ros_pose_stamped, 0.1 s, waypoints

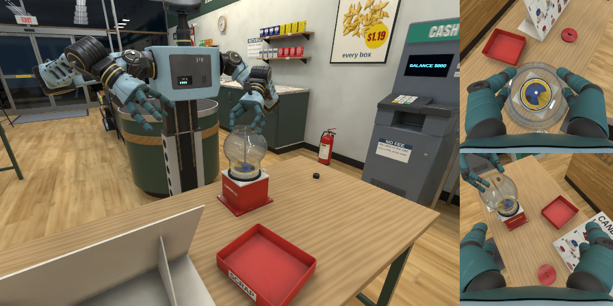R 513 -260 386, 36 63 -68, 87 -50 0, 112, tips 19 -79 123, 19 79 123, -19 79 123, -19 -79 123. L 496 17 308, 34 -58 -74, -86 -50 0, 60, tips 19 38 131, 19 -38 131, -19 -52 130, -19 52 130. Base. Camera 1100 -418 519, -78 49 -38, 53 85 -1
right_pose: {position: {x: 0.5129, y: -0.2604, z: 0.3863}, orientation: {x: -0.795, y: -0.459, z: -0.343, w: 0.199}}
right_gripper: {position: 0.1117}
right_thumb: {thumb_x: 0.0186, thumb_y: -0.0788, thumb_z: 0.1231}
right_index: {index_x: 0.0186, index_y: 0.0787, index_z: 0.1229}
right_middle: {middle_x: -0.0186, middle_y: 0.0790, middle_z: 0.1228}
right_ring: {ring_x: -0.0186, ring_y: -0.0791, ring_z: 0.1231}
left_pose: {position: {x: 0.4961, y: 0.0171, z: 0.3084}, orientation: {x: 0.810, y: -0.464, z: 0.310, w: 0.180}}
left_gripper: {position: 0.0597}
left_thumb: {thumb_x: 0.0186, thumb_y: 0.0382, thumb_z: 0.1310}
left_index: {index_x: 0.0186, index_y: -0.0377, index_z: 0.1307}
left_middle: {middle_x: -0.0186, middle_y: -0.0523, middle_z: 0.1299}
left_ring: {ring_x: -0.0186, ring_y: 0.0523, ring_z: 0.1300}
base: {forward: 0.0000, left: 0.0000, turn_left: 0.000}

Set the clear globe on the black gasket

right_pose: {position: {x: 0.5127, y: -0.2604, z: 0.3864}, orientation: {x: -0.793, y: -0.458, z: -0.348, w: 0.199}}
right_gripper: {position: 0.1107}
right_middle: {middle_x: -0.0186, middle_y: 0.0782, middle_z: 0.1233}
right_ring: {ring_x: -0.0186, ring_y: -0.0784, ring_z: 0.1230}
left_pose: {position: {x: 0.4956, y: 0.0175, z: 0.3054}, orientation: {x: 0.810, y: -0.464, z: 0.310, w: 0.180}}
left_gripper: {position: 0.0595}
left_thumb: {thumb_x: 0.0186, thumb_y: 0.0384, thumb_z: 0.1310}
left_index: {index_x: 0.0186, index_y: -0.0380, index_z: 0.1307}
left_middle: {middle_x: -0.0186, middle_y: 0.0025, middle_z: 0.1188}
left_ring: {ring_x: -0.0186, ring_y: -0.0016, ring_z: 0.1189}
base: {forward: -0.0004, left: 0.0000, turn_left: -0.001}
